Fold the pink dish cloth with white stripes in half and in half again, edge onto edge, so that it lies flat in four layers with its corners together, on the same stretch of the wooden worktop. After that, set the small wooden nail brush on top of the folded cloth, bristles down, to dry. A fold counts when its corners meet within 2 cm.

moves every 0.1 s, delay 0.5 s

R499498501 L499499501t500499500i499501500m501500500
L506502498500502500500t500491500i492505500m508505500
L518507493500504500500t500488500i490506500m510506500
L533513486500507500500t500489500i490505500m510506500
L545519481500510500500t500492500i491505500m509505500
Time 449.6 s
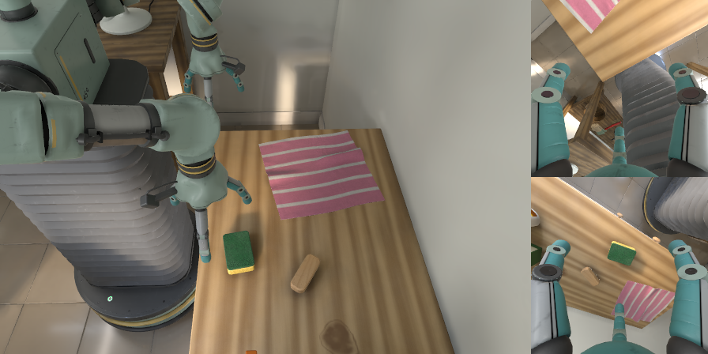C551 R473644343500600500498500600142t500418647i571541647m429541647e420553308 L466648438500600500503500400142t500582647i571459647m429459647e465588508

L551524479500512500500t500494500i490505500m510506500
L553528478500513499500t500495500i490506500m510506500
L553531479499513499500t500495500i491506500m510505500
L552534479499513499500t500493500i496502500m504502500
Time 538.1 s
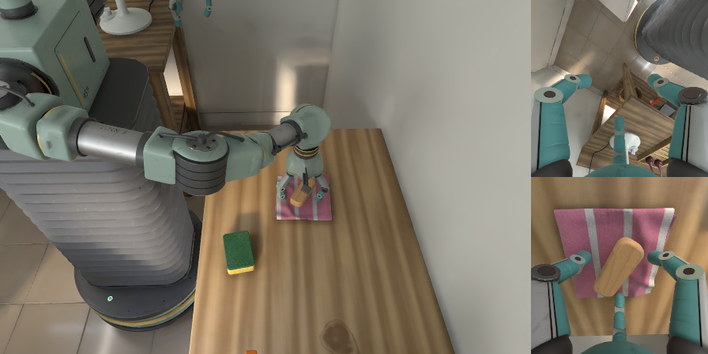C551 R524691396500600500415500553089t500447647i545526647m455526647e471616352 L443626508500600500460500408089t500553647i545474647m454473647e406584565

R472445495
R467448494
R465453493
R466457494
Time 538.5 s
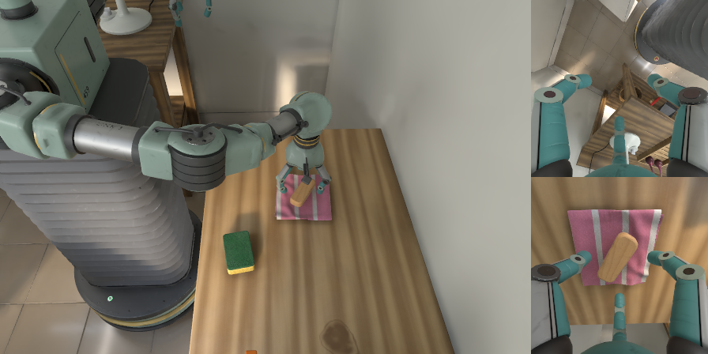C551 R522677396500600500415500553089t500447647i546526647m455526647e471608349 L443626508500600500460500408089t500553647i545474647m454473647e406584565

R470464494
R475470495
R483480496
hold
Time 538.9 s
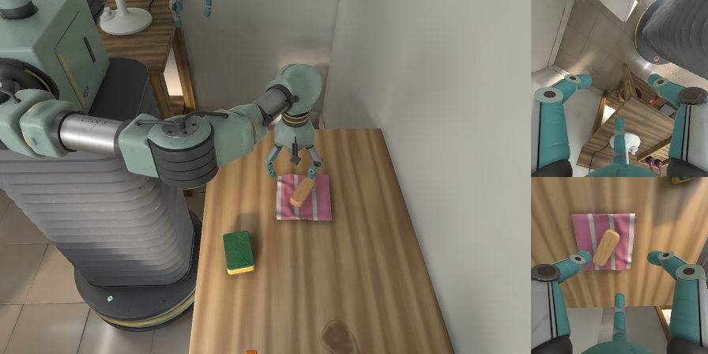C551 R513662395501600500415500553089t500447647i546526647m455526647e468596341 L443626508500600500460500408089t500553647i545474647m454473647e406584565

hold
hold
hold
hold
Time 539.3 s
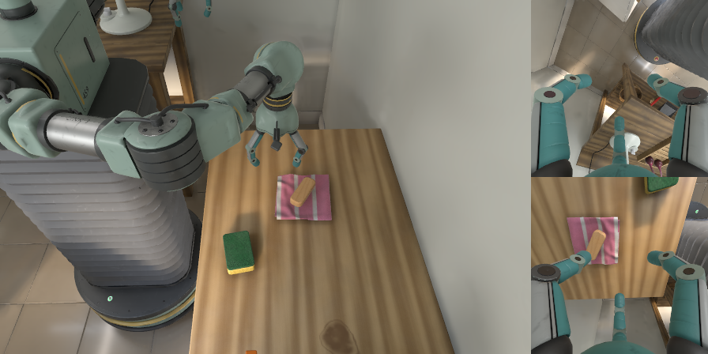C551 R505652393501600500415500553089t500447647i546526647m455526647e464590335 L443626508500600500460500408089t500553647i545474647m454473647e406584565

hold
hold
hold
hold
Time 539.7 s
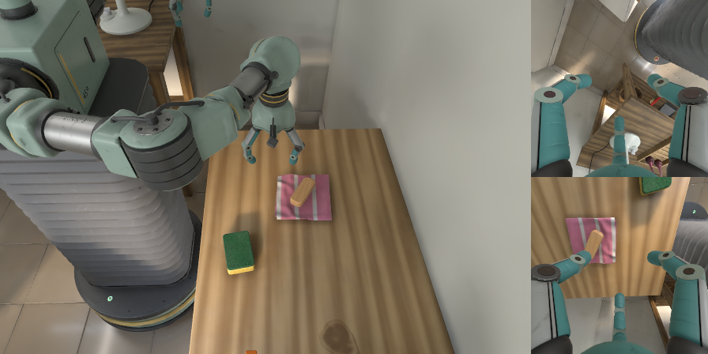C551 R504651393500600500415500553089t500447647i546526647m455526647e464589335 L443626508500600500460500408089t500553647i545474647m454473647e406584565

hold
hold
hold
hold
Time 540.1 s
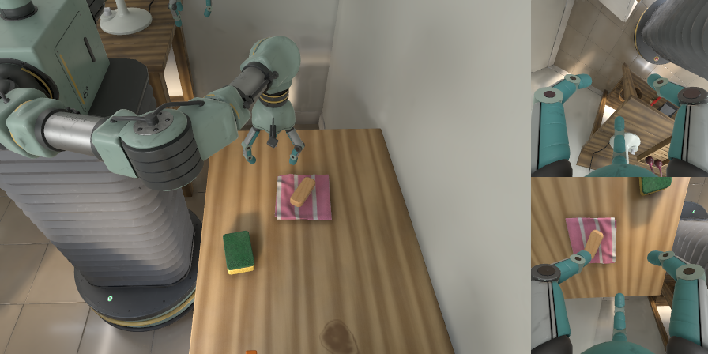C551 R504651393500600500415500553089t500447647i546526647m455526647e464589335 L443626508500600500460500408089t500553647i545474647m454473647e406584565

hold
hold
hold
hold
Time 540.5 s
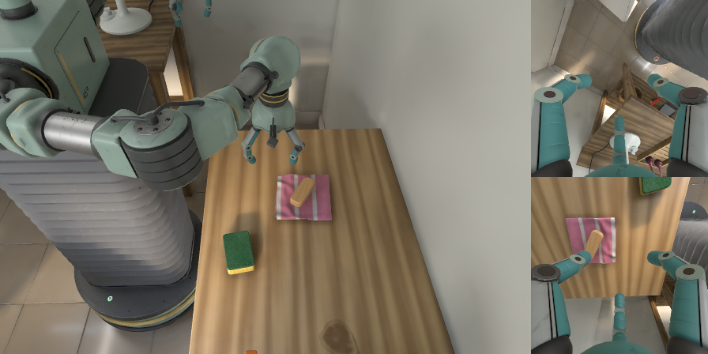C551 R504651393500600500415500553089t500447647i546526647m455526647e464589335 L443626508500600500460500408089t500553647i545474647m454473647e406584565

done
